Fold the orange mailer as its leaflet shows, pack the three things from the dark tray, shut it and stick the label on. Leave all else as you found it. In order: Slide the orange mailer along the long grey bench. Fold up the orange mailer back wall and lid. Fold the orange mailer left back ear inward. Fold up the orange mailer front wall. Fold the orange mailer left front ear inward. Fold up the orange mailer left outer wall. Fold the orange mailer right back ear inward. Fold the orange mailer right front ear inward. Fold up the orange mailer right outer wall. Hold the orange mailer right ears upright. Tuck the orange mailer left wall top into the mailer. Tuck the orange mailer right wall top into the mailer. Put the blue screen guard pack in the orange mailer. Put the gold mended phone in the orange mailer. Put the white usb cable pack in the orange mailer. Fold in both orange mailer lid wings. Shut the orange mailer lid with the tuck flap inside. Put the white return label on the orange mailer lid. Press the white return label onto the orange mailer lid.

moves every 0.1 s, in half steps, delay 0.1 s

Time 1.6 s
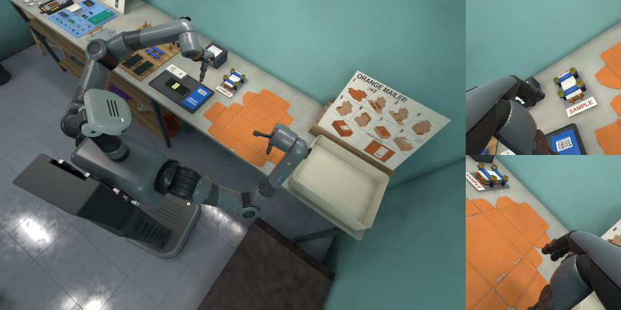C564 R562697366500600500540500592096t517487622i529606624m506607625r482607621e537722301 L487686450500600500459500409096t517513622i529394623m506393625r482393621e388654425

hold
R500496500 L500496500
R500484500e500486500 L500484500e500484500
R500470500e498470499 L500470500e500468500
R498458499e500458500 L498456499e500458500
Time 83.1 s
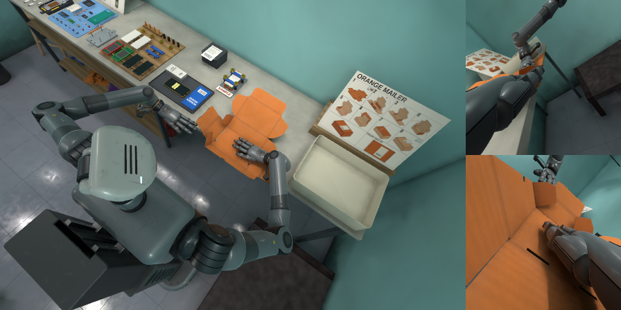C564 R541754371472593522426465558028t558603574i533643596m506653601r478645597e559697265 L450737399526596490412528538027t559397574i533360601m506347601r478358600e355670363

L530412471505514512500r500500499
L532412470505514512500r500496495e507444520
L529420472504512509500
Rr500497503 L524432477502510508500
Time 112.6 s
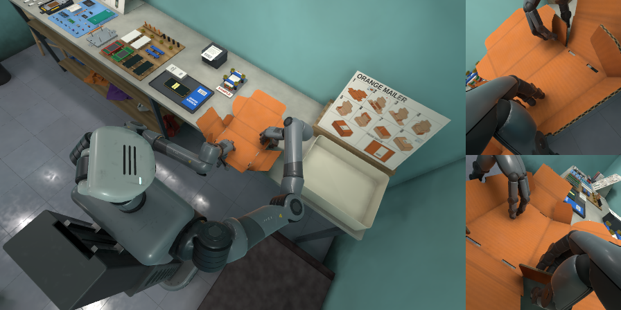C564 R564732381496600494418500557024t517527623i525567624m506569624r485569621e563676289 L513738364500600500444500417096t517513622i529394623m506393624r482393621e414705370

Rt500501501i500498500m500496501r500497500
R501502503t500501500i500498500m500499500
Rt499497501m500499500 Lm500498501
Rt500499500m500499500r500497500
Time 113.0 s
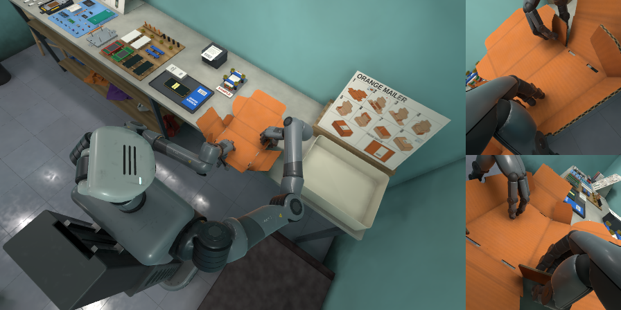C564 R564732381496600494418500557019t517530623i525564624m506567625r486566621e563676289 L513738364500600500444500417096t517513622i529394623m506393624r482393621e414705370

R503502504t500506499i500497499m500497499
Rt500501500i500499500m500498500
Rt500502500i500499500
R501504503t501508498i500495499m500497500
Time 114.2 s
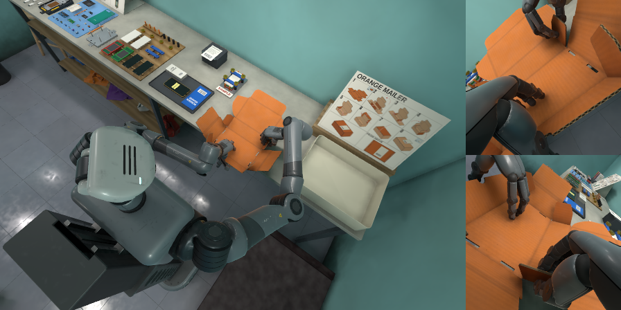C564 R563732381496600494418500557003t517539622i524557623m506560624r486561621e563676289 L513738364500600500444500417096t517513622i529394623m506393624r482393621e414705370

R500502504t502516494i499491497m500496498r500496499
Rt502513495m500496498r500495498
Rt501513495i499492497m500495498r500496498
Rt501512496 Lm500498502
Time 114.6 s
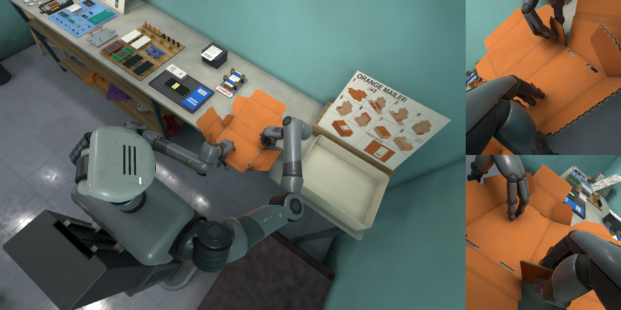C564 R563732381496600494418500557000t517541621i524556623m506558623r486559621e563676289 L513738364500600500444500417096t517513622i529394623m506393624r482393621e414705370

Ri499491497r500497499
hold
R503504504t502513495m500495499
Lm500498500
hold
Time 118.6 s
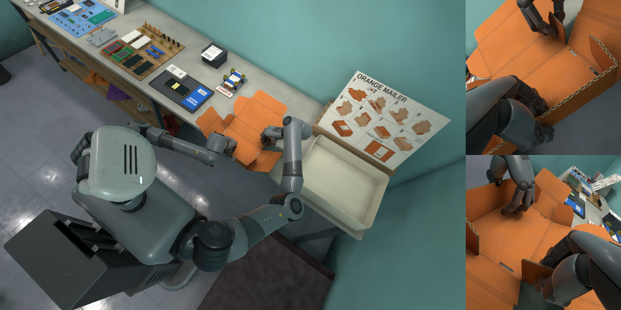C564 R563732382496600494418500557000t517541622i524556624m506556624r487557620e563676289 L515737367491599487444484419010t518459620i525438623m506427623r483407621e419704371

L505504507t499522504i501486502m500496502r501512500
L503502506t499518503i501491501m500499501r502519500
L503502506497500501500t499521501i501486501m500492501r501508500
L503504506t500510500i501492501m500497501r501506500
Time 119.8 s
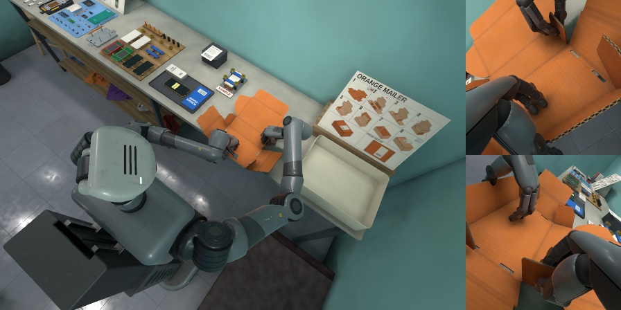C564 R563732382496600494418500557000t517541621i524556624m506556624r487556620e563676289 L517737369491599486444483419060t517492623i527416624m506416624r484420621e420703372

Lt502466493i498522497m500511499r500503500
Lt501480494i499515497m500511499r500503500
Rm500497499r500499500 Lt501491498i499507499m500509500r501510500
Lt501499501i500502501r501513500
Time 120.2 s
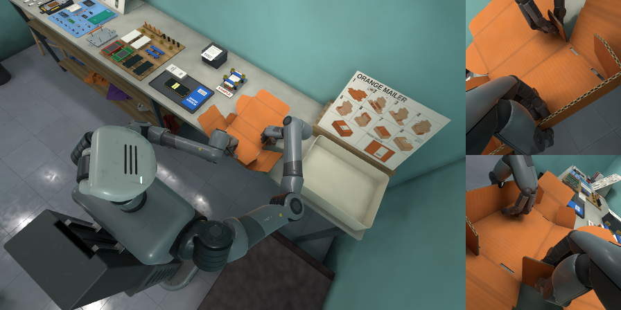C564 R563731382496600494418500558000t517541621i524556624m506555623r487556620e563675289 L517738369490598486444482419012t517463619i525441621m506430622r485424621e420703372

Lt501503502i500499502m500503501r501513500
Lt500504502m500502501r501509500
Lt500503501i500499501r501506500
Lt500502501m500501501
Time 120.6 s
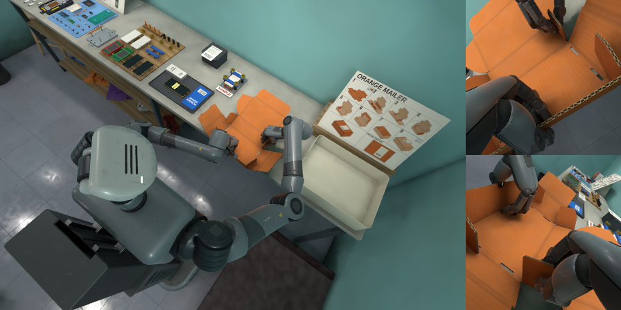C564 R564732382496600494418500558000t517542621i524556624m506556624r487555620e563675289 L517738369490598485444482419013t517467622i525441623m506435623r486437621e420703372

Lt500504501i500496501m500498501r500498500
L503502504i500495501m500498501r500496500
Lt500509501i501488501m500492501r499490500
L503504506t500502501i501493501m500497501r499494500
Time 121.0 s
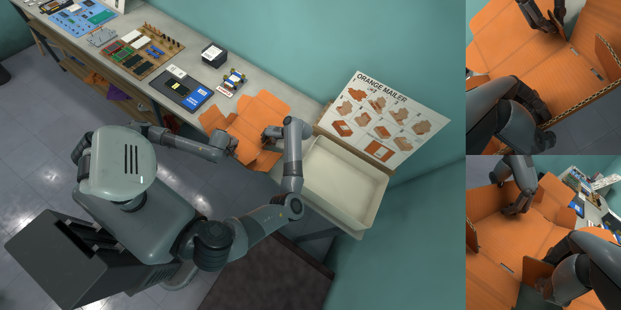C564 R564732382496600494418500558000t517542621i524556624m506556624r487555620e563675289 L517738370490598485444482419020t517473623i525439623m506435624r486437621e420703372

L503504506t500506500i501488501m500491501r499491500
L503506506t500501500i501491501m500495501r500498500
L505506507t500505500i501487502m500491501r500496500
L503508506t500501500i501490502m500494501r500500499
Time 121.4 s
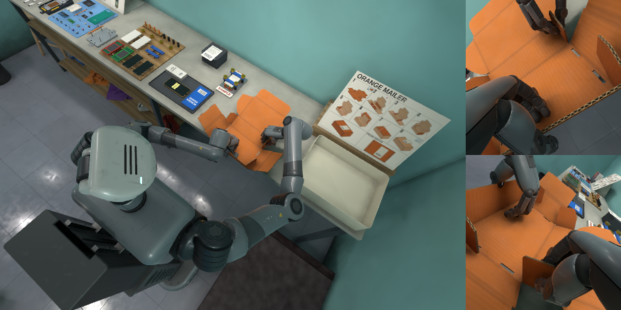C564 R563731382496600495418500558000t517542621i524556624m506556624r487555620e563675289 L518737370490598485444483419031t517479624i525432623m506431624r485429621e421703372

L503508506i501490502r500499500
Ri499487495r500499500 L503510506i501492501m500495501r500501500
L503510506t501492499i500499500m500500501r500505500
Lt501485498i500504500m500502500
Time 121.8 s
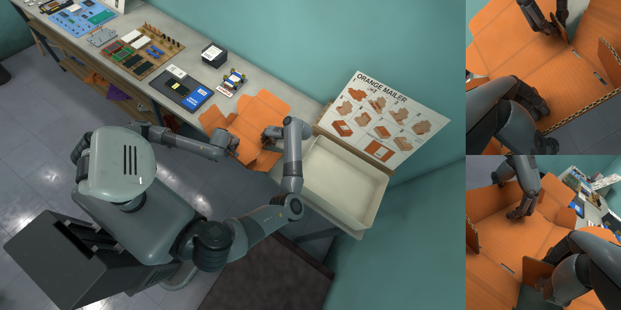C564 R563731382496600495418500558000t517542621i524556624m506556624r487555620e563675289 L518737371491599486444483419036t517481624i526431624m506427624r485428621e421703372

Lt502479495i499508498m500504499
hold
Lt501489497i500504499m500503500r500502501
Lt501496499i500498501m500500501
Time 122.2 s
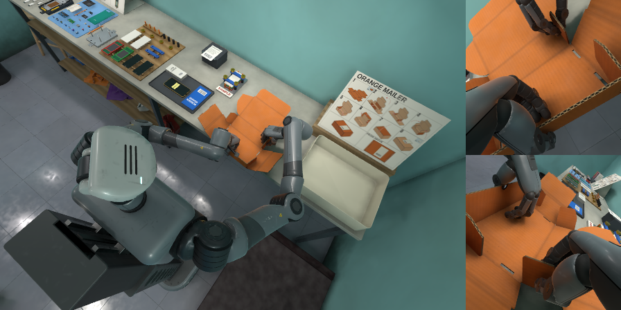C564 R563731382496600495418500558000t517541621i524556624m506555624r487555620e563675289 L518738371490598486444483419020t517471622i525438622m506431623r486433620e421703372

R499506502500498500500 Lt500500501i500495502m500499502r500502500
R499504497505500496500 Lt500501501m500498502
R498502492513504489500 Lt500501501i500495502m500497502
R497502489520508484500 Lt501501500
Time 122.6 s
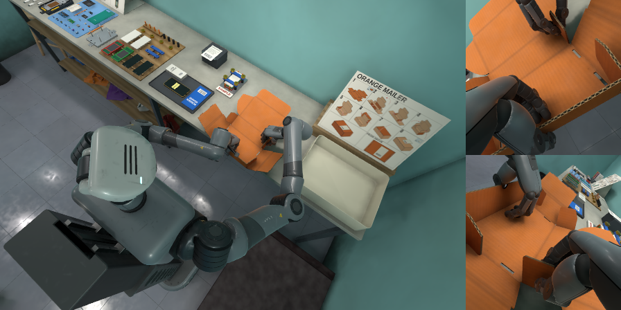C564 R563731382498600497419500558000t517541621i524556624m506556624r487555620e565676285 L519738371490598485444482419021t516473623i525437623m506433623r486435621e421703372

R498502487523508483500 Lt501501500i500494501m500496501
R498502487524508481500t502514495r500498499 Lt500501500
R496502486524506481500e515504435 Lt500501500
R492502485525502479500 Le502496505
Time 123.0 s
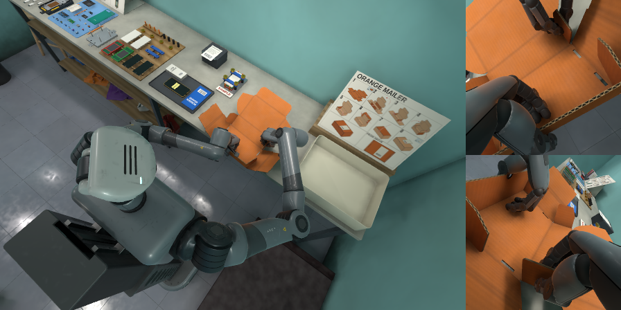C564 R563731380510599512422500563000t517541622i524555624m506556624r487556621e568678274 L519738371490598485444483419024t517475623i525436623m506432623r486435621e421703372

R491504484525500479500
R490506485525500479500
R490508485525500479500
R487510486523500478500
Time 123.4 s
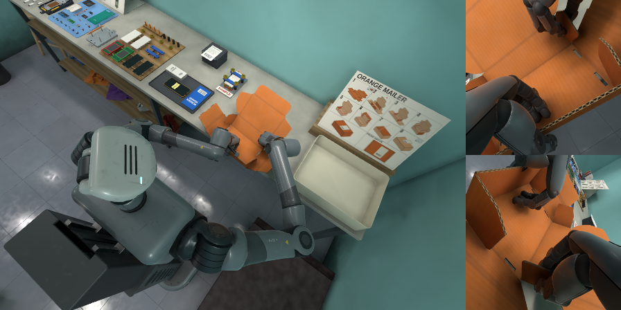C564 R562731377524592529423500564000t517540622i524554624m506556624r487556621e569680261 L519738371490598486444483419026t517476623i525435623m506431623r486435621e421702373

R487512486523500478500
R487514486525500479500
R488516484524500481500
R487518486522500480500
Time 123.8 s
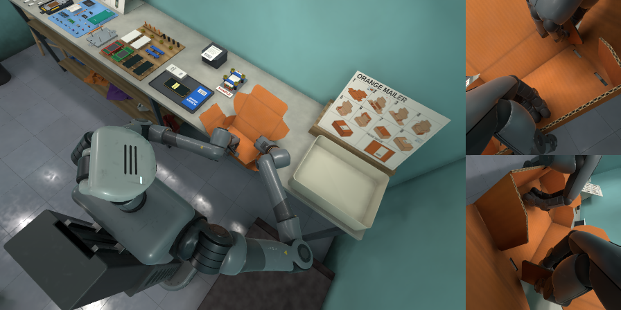C564 R559731375538581546423500564000t516540622i524554624m506556624r487556621e567683251 L519738371490598486444483419026t517476623i525435623m506431623r486435621e421702373

R489520487523498478500
R489522487523498478500
R489524487522500480500
R494526490520502484500i499490495m500498499
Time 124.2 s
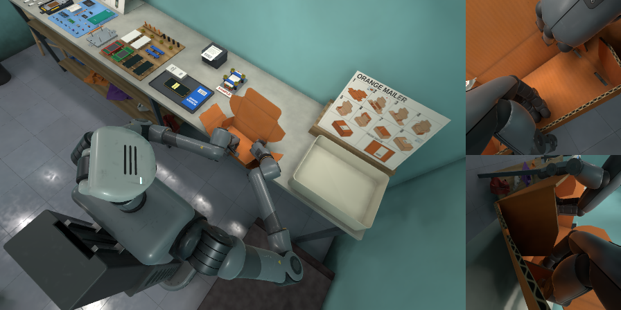C564 R557732372549562561422500563000t516540622i524554624m506556624r487556620e558695241 L519737371490598486444483419026t517476623i525435623m506431623r486435621e421702373

R498526495516500488500
R502526496510500490500
R503528499507500490500t505516494
R503528499506500494500t503515494i499492497m500496498r500498499 Lm500498501
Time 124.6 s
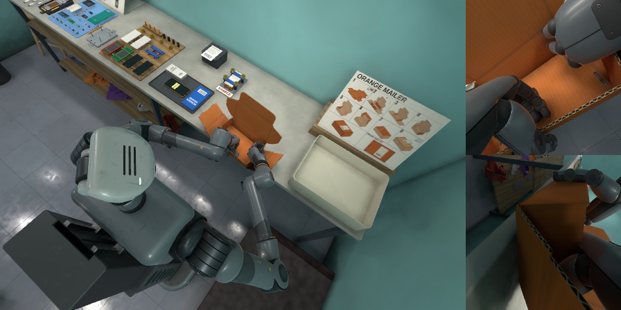C564 R556733372554551567423499563000t515540622i524554623m506556624r487556621e553701238 L518737371490599486444483419027t517476623i525434623m506431623r486435621e421702373

R502530496 Lt500501500i500495501r499493500
R504530497503502495500
hold
Lt500502500i500494501
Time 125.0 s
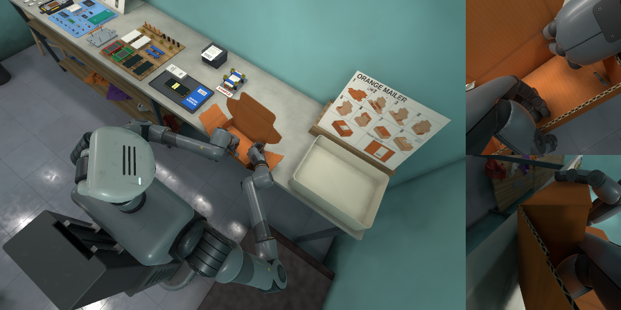C564 R556733372555550567423500563000t515541622i524555624m506556624r487556620e552702238 L518737371490598486444483419028t517476623i525434623m506431623r485430621e421702373

R504528497 Li501494502
R502530496505500496500 Li501493502m500498502
R500532496502500496500 Li501492502m500497502
R499534493501500498500 Li501491502
R499534493501500498500 Li501491501
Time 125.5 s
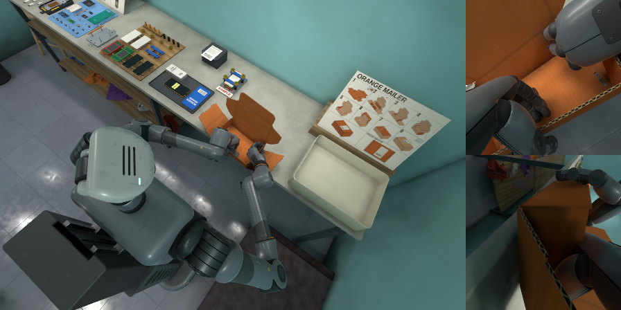C564 R556733372555551567423500563000t515541622i524555624m506556623r487556620e553701238 L518737371491599486444483419030t517478623i525432624m506430624r485428621e421702373

Li501491501m500497501
R500532496 Li501491501
Li501491501m500496501
hold
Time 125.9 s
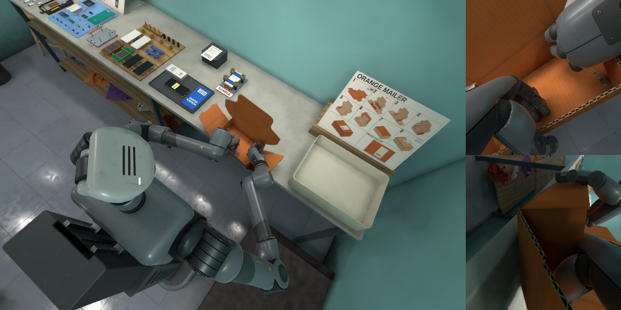C564 R555734371554553566423500563000t514541622i524555624m506556623r487556620e553700238 L518737371491599486444483419031t517478623i526431624m506430625r485428621e421702373

R503532495 Li501491501
R503530495503500499500 Li501491502
R502526496500500500500
R503522499499502502500
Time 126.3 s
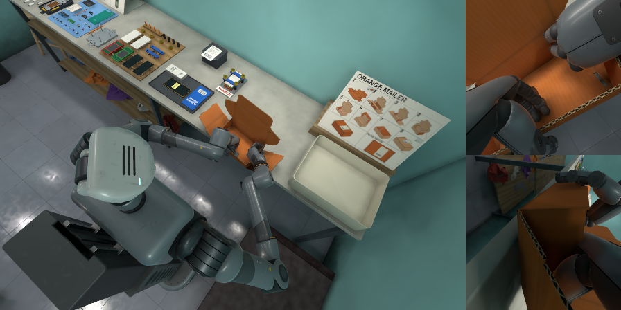C564 R555734371553554565423500563000t514541622i524555624m506556623r487556620e554700238 L518737371491599486444483419032t517478623i526430625m506429625r485428621e421702373

R503516499495502504500 Lt500499501i501494501m500499501r500501500
R504514500494500506500 L502512505495500504500i500495500
R504510500494500506500 L503510506492500507500t500499500i500497500m500501500
R503510499495500504500 L503510506491500509500i500498501
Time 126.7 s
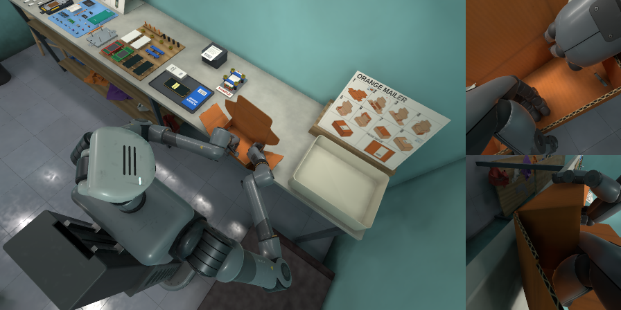C564 R555734371552558563423500564000t514541622i524555624m506556623r487556620e556698239 L519737371490598484444481420032t516478624i526430624m506429625r485429621e422702373

L503510506490500510500i500499501m500501500r500501500
R503510499497500501500 L502508505488502509500t501494499i500500501r501505500
L502508505488502509500t501487498i500503499m500502499
L502508505487500511500t502481496i500507498m500504499
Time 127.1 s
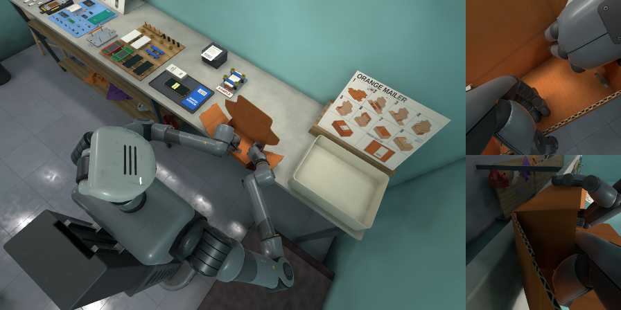C564 R555734371551560562423500564000t514541622i524555624m506556623r487556620e557697239 L519737372485596478444473422029t517477623i525432624m506430625r486432621e424701373

L502508505487500511500t502482495i499507498m500505498
L503504504489502508500t501487497r500502500
L504502505490502506500t501494499i500501500m500501500r500503500
Rt505516494i499490496m500496499r500499500 L504500505493500505500t501500501i500498501m500500501r500503500
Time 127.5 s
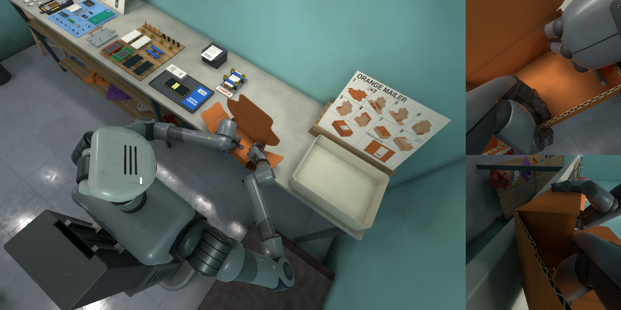C564 R556734371551559562423500564000t514541622i524555624m506555623r487555620e557697239 L519737372479593470445464425011t516464621i525439622m506435622r486435621e427700373

Lt501503501i500497501
Lt501504501i500496501m500499501
Lt501503501m500498501
Li500498501m500499501r500502500
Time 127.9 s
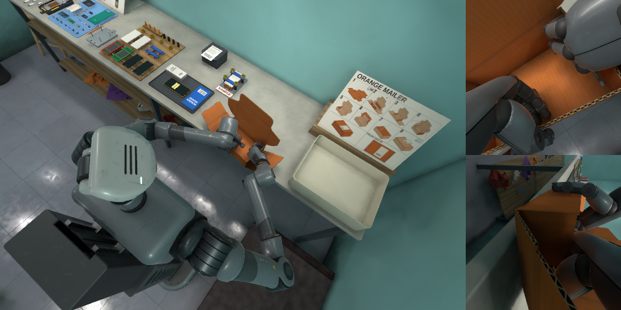C564 R556734371551559562423500564000t514541622i524555624m506555624r487555620e557697239 L519737373478592468446461425015t517468622i525437623m506436623r486437621e427700373

Li500498501
Lt500501500
R500512500501502498500 Li500497501
R500512500505504496500
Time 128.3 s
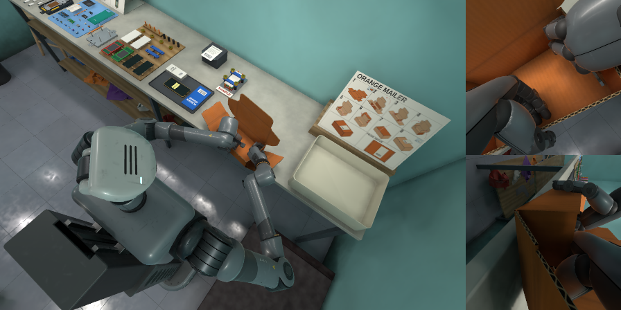C564 R556734371552558562423500564000t514541622i524555624m506555624r487555620e556698239 L519737373478592468446461425019t517471623i525437624m506436624r486439621e427700373

R500510500506506494500
R500512500507506492500
R500512500509506491500
R499516497510506490500
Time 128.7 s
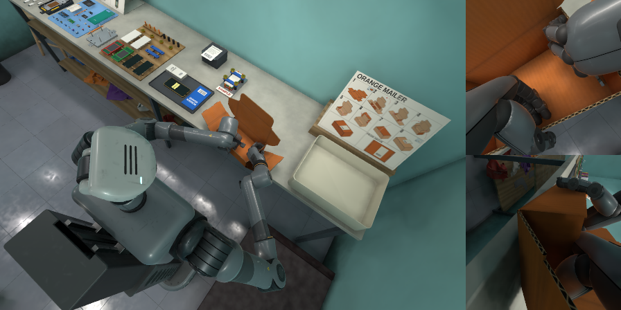C564 R556734371557553563426500567000t514541622i524555624m506556624r487556621e552702238 L519737373478592468446461425019t517472623i525437624m506435624r486439621e427700373

R499520497507504490500
R501526498507500492500
R503532499507500492500
R504536497
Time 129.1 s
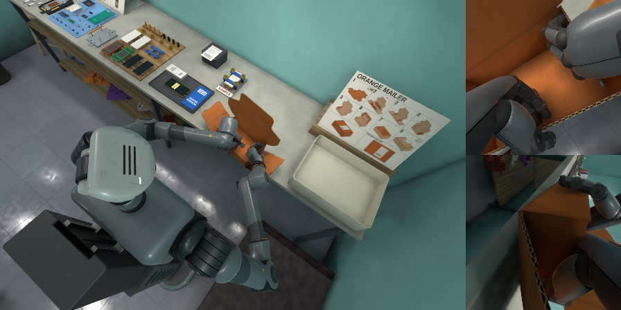C564 R555733371559548564427499568000t514541622i524555624m506555624r487555621e547707237 L519737372478592468446461425019t517471623i525436624m506435624r486439621e427700373

hold
hold
Lt500503501i500496501m500497501r499492500
hold
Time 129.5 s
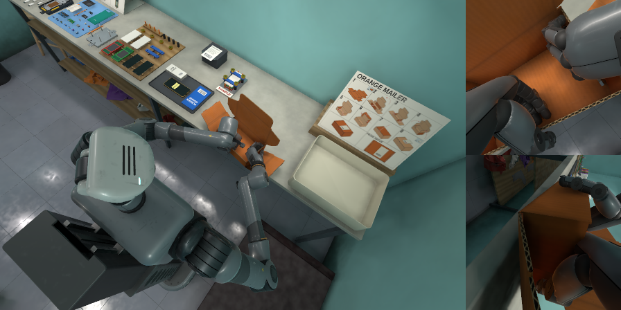C564 R555733371560549564427499569000t514541622i524555624m506555624r487555620e547707237 L519737372478592468446461425019t517471623i525436624m506435624r486439621e428700373

hold
L503502504500504500500t500501500i500495501m500497501
L502500501503508499500i500496501
L500498500504510497500t500505500i501493500m500494500r500496500
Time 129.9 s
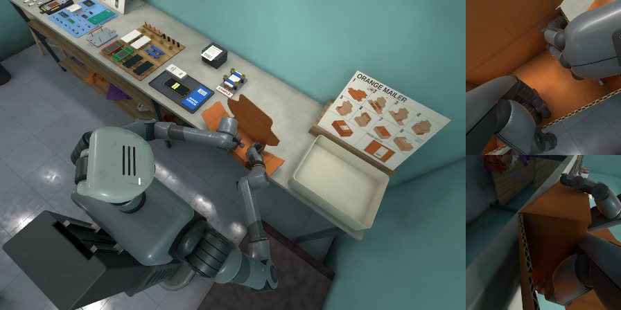C564 R555734371559549563427499569000t514541622i524555624m506555624r487555620e547707238 L519736372477592469444462426024t517474624i525434624m506433625r485431621e427700373

L500496500504510497500t500501500i500498500m500499500r500500501
L502492501507508495500t500505500i501493500m500495500r500495500
L502486501511504492500t500501500i500498500m500499500r500499500
L501478498517500486500t500506500i501494500m500494500r499494500
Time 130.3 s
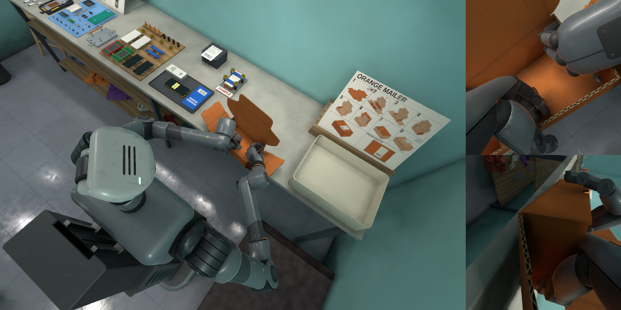C564 R555734371559550563427499569000t514541622i524555624m506555624r487555620e547707237 L518734372480595477438469428034t516478624i526428625m506428625r485428621e425700374

L499466497521500482500t500507500i501494500m500494500r499494500
L497442494523500478500
L492418493526502478500t500501500i500501500m500500499r500500499e478486515
L485414510523516478500i500501500m500501500r500501500e462474525
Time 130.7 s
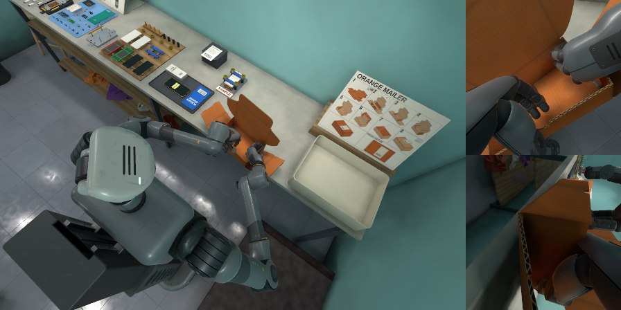C564 R555734371559550563427499569000t514541622i524555624m506555624r487555620e547707237 L517722371495600494435493424045t516484624i526423625m506423625r485422621e420699376

L476428535519536483500t500496500i500501500m500502500
L469444556515550490500i500501500m500501500r500503500
L467456569514558492500t501489498i500506499m500502499r500505500
L469460574511562492500t500497500i500504500m500504500r500503500
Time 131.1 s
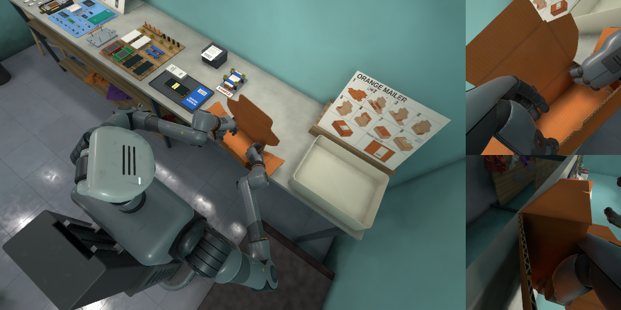C564 R555734371559549563427499569000t514541622i524555624m506555624r487555620e547707237 L511708381506600507413509451037t517479623i526426624m506425624r485426621e403690382

L468462571511562492500t501493499i500503500m500503500r500504500
L470464568511558492500t500503501i500499501m500500501r500501500
L473468563511552492500t500501500i500501500m500501500r500503500
L485478544507534495500t501489498i499508499m500504499
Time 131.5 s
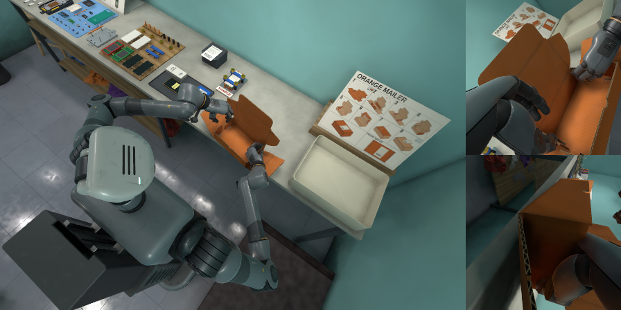C564 R555734371559549563427499569000t514541622i524555624m506555624r487555620e547707237 L505701394514598511402516488032t517476623i526428625m506427625r485429621e389681384

Lt499500500i500502500m500501500r500501500
L504502505t500497500i500502500m500501500
Lt499506501i500498500m500501500
L503504504500502500500
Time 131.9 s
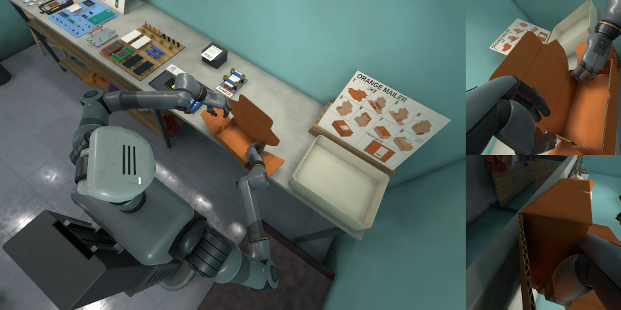C564 R555734371559550563427499569000t514541622i524555624m506555624r487555620e547707237 L503698397517598511402517499026t517473623i525431624m506429624r485430621e385677384

L501512514497516501500i500499500m500501500
L503520529496534503500t500501500r500501500
L501524539499550502500
L501528544497558501500m500501500
